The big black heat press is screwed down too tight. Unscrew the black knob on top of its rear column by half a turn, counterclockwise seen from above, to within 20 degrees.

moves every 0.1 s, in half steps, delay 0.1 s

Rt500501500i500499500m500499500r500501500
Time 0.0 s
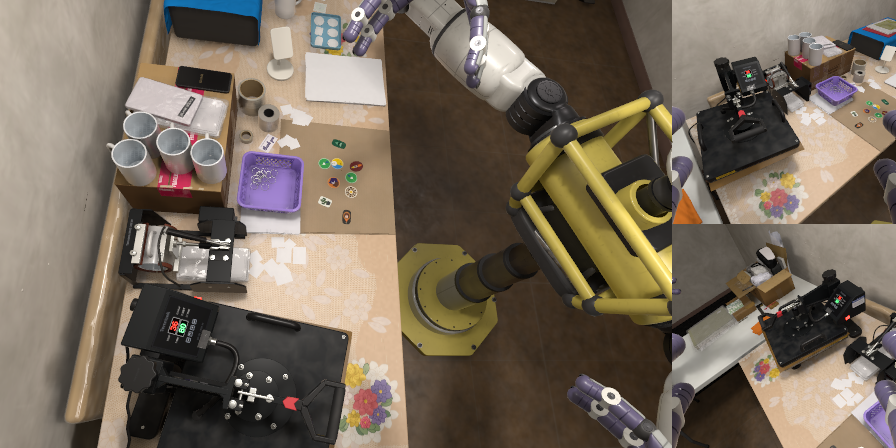C567 R563639385468546417419533549202t529383735i529616735m471616735r471384735e590703512 L616660216427546550559506580202t529617735i529383734m471383734r471617734e722724137

R493504492500502500500t500512500i500488500m500488500r500512500
R482510480500504502500
R466520460501506504500t500510499i500489499m500489499r500511499
R454526445503508505500t500506499i500490499m500490499r500510499
R445532433503510507500t500505500i500489500m500489500r500511500
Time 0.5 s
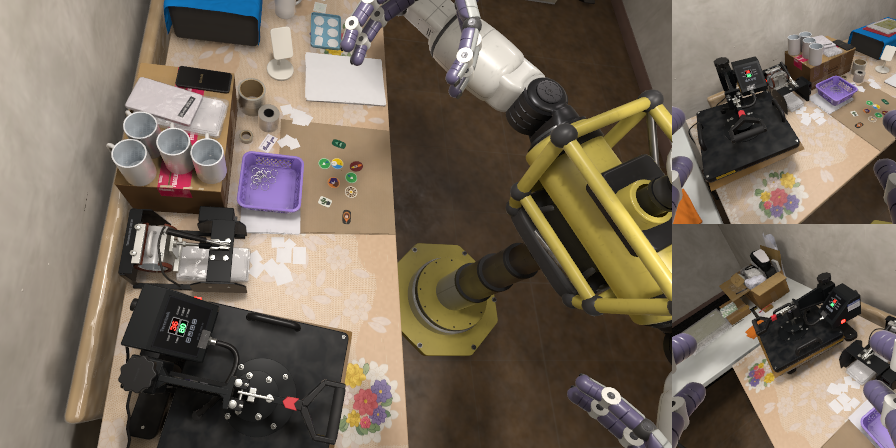C567 R556643378464547419421530553177t529398734i529600735m471600735r471400735e585704508 L616660217427547550559506581202t529617735i529383734m471383734r471617734e722723137

R437534423500514508500t500506500i500488500m500488500r500512500
R434538418500514508500t500508500i500488500m500488500r500512500
R434540418500514508500t500508500i500488500m500488500r500512500
R433538420502514509500t500508500i500488500m500488500r500512500
R432538418502516509500t500508500i500495500m500495500r500505500
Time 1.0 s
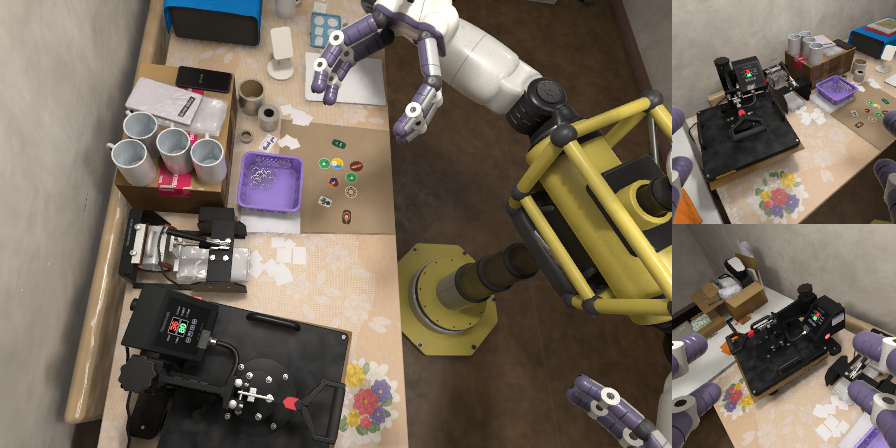C567 R538653357452547426426524563146t529410734i529581734m471581734r471419734e574705494 L616660217427547550559506580202t529617735i529383734m471383734r471617734e722723137

R432536418502516509500t500509500i500495500m500495500r500505500
R432538416500516508500t500510500i500496500m500496500r500504500
R434536418500516508500t500506500i500499500m500499500r500501500
R432538416502516511500t500505500i500488500m500488500r500512500
R432536416502516511500i500498500m500498500r500502500
